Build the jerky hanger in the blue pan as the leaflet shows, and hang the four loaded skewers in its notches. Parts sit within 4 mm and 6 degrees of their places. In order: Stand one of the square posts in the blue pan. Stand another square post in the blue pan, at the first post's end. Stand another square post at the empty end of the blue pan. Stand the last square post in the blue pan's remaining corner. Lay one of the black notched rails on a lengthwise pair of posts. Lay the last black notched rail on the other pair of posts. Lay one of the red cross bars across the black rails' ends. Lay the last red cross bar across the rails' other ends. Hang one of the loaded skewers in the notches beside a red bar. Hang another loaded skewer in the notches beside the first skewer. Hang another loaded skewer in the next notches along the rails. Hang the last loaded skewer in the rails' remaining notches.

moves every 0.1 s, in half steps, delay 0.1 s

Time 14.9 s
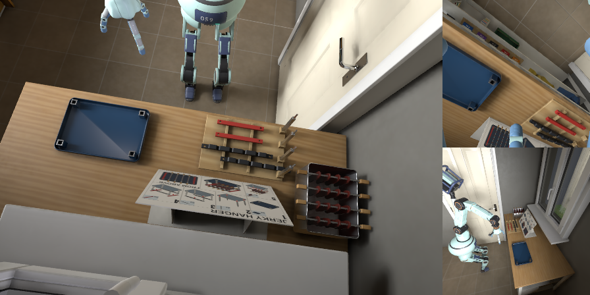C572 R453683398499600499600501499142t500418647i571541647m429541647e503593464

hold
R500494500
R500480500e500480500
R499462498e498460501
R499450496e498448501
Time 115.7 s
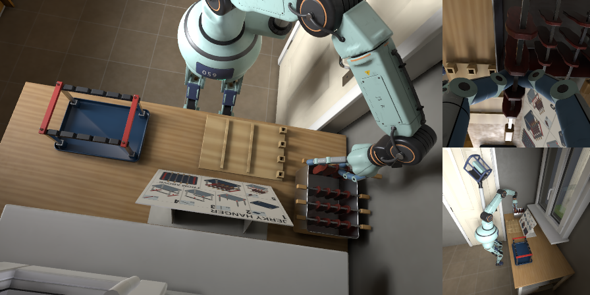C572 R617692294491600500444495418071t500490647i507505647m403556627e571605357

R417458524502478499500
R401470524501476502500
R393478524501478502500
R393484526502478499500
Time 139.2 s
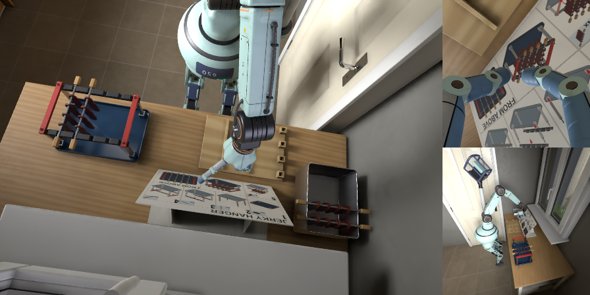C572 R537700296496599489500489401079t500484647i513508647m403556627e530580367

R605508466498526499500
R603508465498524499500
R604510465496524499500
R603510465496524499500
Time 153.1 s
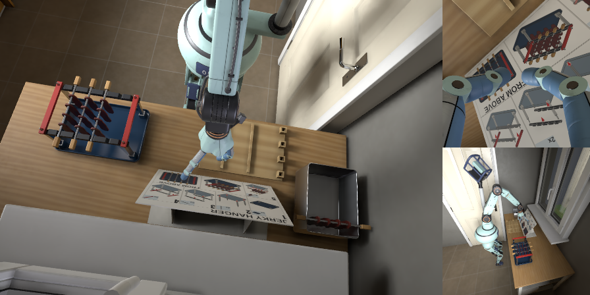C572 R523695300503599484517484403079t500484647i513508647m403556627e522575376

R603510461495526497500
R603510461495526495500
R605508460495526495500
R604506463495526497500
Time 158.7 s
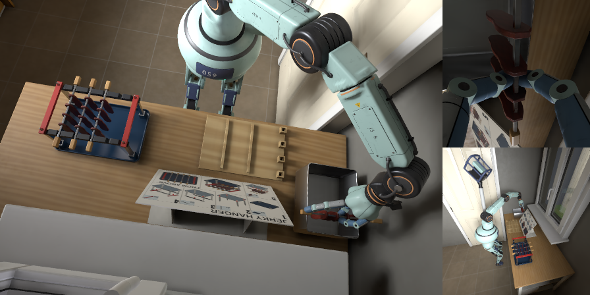C572 R613694259489595471445470422071t500489647i507504647m403556627e572620348

R420454550506474500500
R407468549506474500500
R401478547506474500500
R398482545506476500500
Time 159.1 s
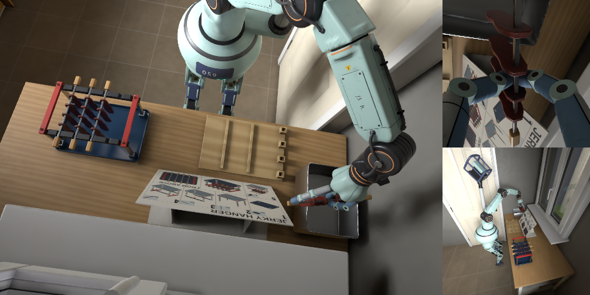C572 R597684270495596473462473412071t500489647i507504647m403556627e558596357

R398486543506476500500
R397490541507476502500
R397492541507478502500
R397492541507478502500
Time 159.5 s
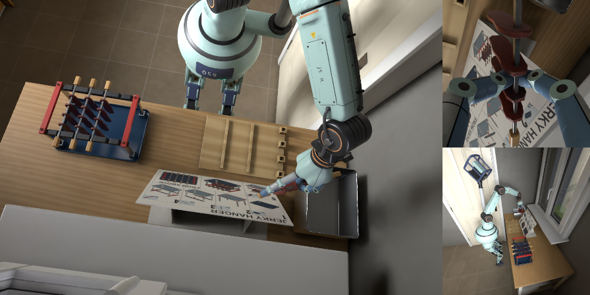C572 R575681279500597476479476405071t500489647i507504647m403556627e544583366

R397490539507476502500
R397492539507476502500
R397492539505476503500
R399492539505476503500
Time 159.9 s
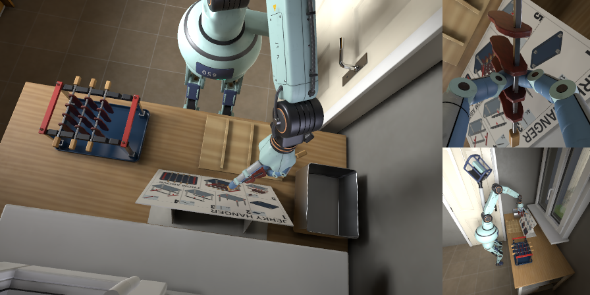C572 R553679289503598480497480402071t500489647i507504647m403556627e533576375

R399490539505476503500
R396490537505476503500
R397490539505476505500
R399492539505474505500
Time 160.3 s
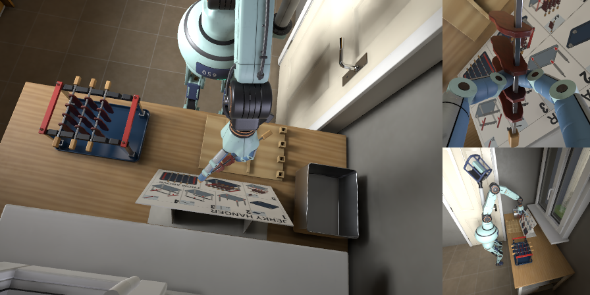C572 R530677297505598483515483403071t500489647i507504647m403556627e525571382

R399492539505474505500
R397492539505474505500
R397492539503474505500
R397494541503474505500
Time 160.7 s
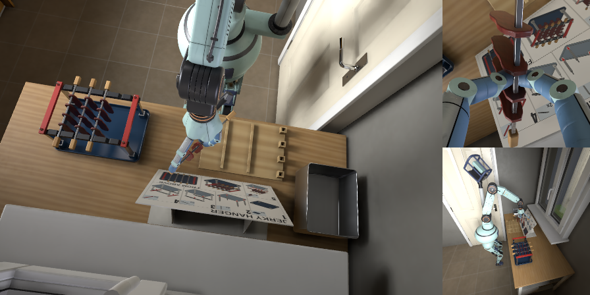C572 R508676306505599487534487407071t500489647i507504647m403556627e520570387

R399496541503474505500
R399498541503474505500
R398500543503474505500
R398504545503474505500
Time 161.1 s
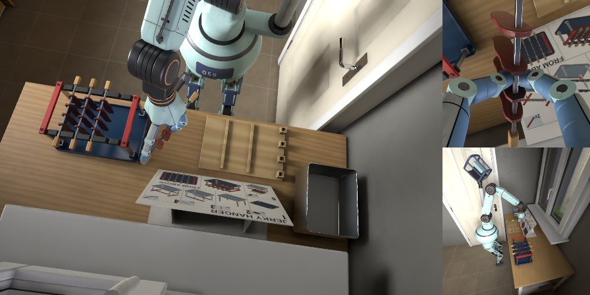C572 R486675316504599490551489415071t500489647i507504647m403556627e515569390

R400514545504474507500
R402524544504474507500
R407538541503474505500
R413554537502474506500
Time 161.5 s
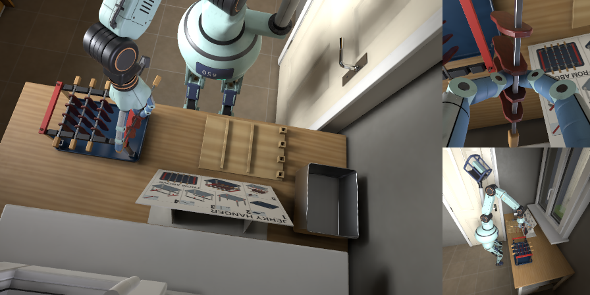C572 R464677326502600493567493426071t500489647i507504647m403556627e508571389

R422570533502476506500
R434580525502480506500
R448584516502484506500
R461578510502486506500
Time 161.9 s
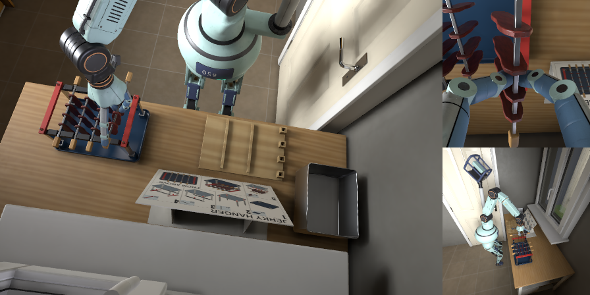C572 R447692333500600494579496439071t500489647i507504647m403556627e497576384

R474558505501490504500
R484538502499494502500
R492518500499496502500
R498506501
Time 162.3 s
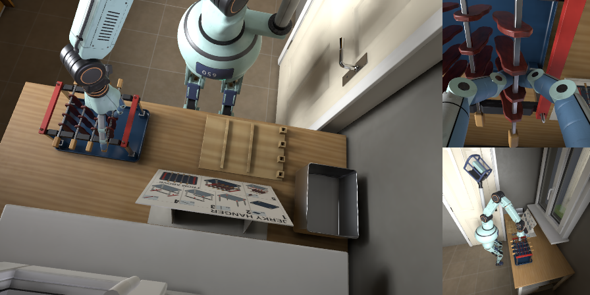C572 R440705335499600495584498446071t500489647i507504647m403556627e489582379

hold
hold
R499506498502506493500
R499512498504510484500
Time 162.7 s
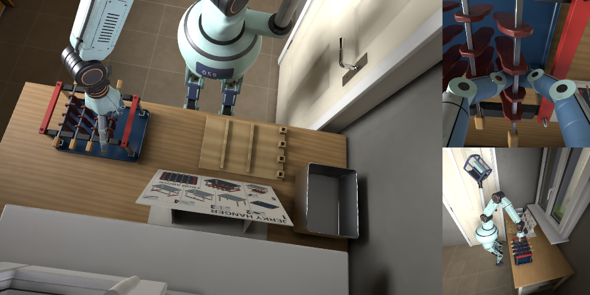C572 R440706335498600494584499446071t500489647i507504647m403556627e488582378

R499516498
R499518498501502496500
R502516499
R500514500
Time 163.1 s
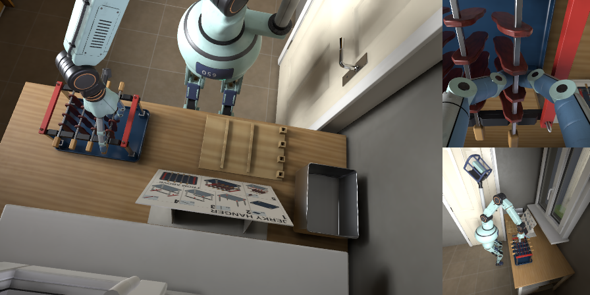C572 R440709334505600496582494442071t500489647i507504647m403556627e484586376

R498510501
R500508500
hold
hold
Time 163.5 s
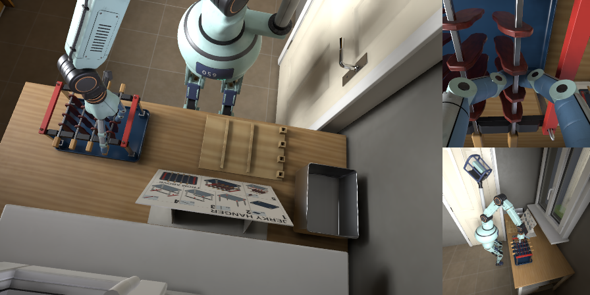C572 R440711334505600496581493442071t500489647i507504647m403556627e483587375

hold
Rt500496499i504502500
hold
Rt500496499
